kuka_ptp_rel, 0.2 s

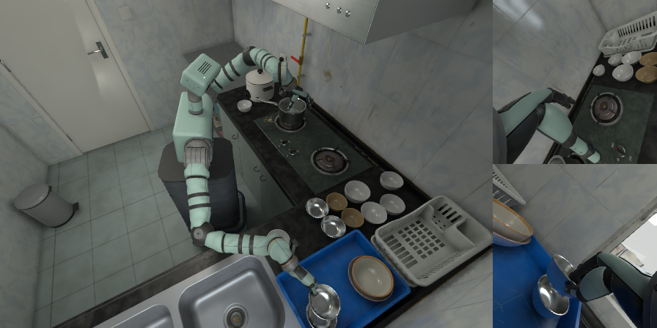R joints 3 66 16 84 29 -59 74, 467 -724 126, 30 -37 -88, 54 -69 48, 0, tips 13 35 103, 19 42 105, 3 45 105. L joints 128 38 -79 83 119 -104 105, 530 -25 403, 0 0 -100, -100 0 0, 81, tips 13 10 103, 18 -89 104, 3 -90 105. Torso joints 225. Base. Camera 270 -892 1061, 0 64 -77, 100 -5 -5

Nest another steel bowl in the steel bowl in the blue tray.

R: PTP_REL {A1 1.58, A2 0.70, A3 -1.08, A4 -5.03, A5 0.61, A6 3.70, A7 -2.45}
L: PTP_REL {A1 0.00, A2 0.06, A3 0.01, A4 0.08, A5 0.01, A6 0.00, A7 0.02}
